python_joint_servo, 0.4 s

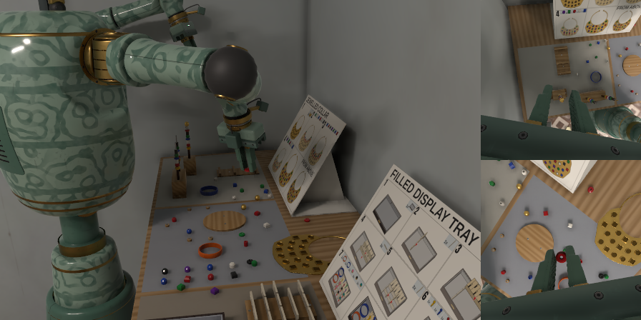R joints 89 90 -109 139 -140 76 24, 310 -347 187, 25 4 -97, 17 -98 0, 16. L joints 100 32 -79 81 -113 100 -41, 557 124 408, 19 -34 -92, -86 -50 0, 26. Torso joints 452. Base. Camera -505 -1141 591, 67 67 -32, 70 -71 -4
right.servo_j([1.554, 1.574, -1.910, 2.428, -2.448, 1.325, 0.417])
right.gripper.move(0.016)
left.servo_j([1.743, 0.567, -1.383, 1.408, -1.969, 1.740, -0.711])
left.gripper.move(0.026)
torso.move(0.452)
base.move(0.000, 0.000, 0.000)

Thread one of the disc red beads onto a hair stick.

right.servo_j([1.615, 1.165, -1.965, 2.474, -2.529, 1.418, 0.672])
right.gripper.move(0.013)
left.servo_j([1.738, 0.567, -1.383, 1.409, -1.969, 1.737, -0.711])
torso.move(0.453)
